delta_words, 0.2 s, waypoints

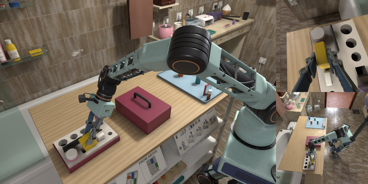R -222 610 514, -40 84 -35, -66 0 75, 27. Base. Camera 706, -2 60 80, 100 3 0

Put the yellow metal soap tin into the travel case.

R right 1 down 4 near 5 tipright 1 close 8 B500500500
